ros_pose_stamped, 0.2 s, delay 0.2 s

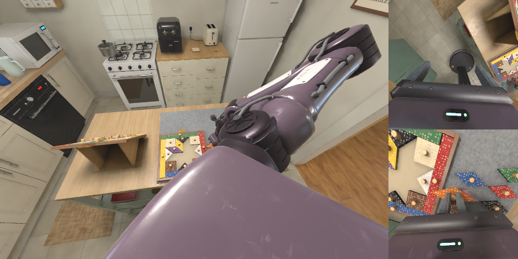R 203 -453 89, 16 -7 -98, -42 -91 0, 13. L 510 223 452, 0 0 -100, 0 -100 0, 110. Base. Head -57 52. Camera 94 -65 718, 33 -51 -79, -84 -54 0
right_pose: {position: {x: 0.2025, y: -0.4535, z: 0.0886}, orientation: {x: 0.973, y: -0.215, z: 0.085, w: 0.018}}
right_gripper: {position: 0.0126}
left_pose: {position: {x: 0.5096, y: 0.2226, z: 0.4521}, orientation: {x: -1.000, y: 0.000, z: 0.001, w: 0.000}}
left_gripper: {position: 0.1100}
base: {forward: 0.0000, left: 0.0000, turn_left: 0.000}
head: {pan: -0.995, tilt: 0.913}

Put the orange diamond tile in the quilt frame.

right_pose: {position: {x: 0.2887, y: -0.3976, z: 0.0859}, orientation: {x: 0.982, y: -0.167, z: 0.086, w: 0.015}}
right_gripper: {position: 0.0072}
left_pose: {position: {x: 0.5104, y: 0.2221, z: 0.4517}, orientation: {x: -1.000, y: 0.000, z: 0.001, w: 0.000}}
base: {forward: -0.0001, left: -0.0002, turn_left: 0.000}
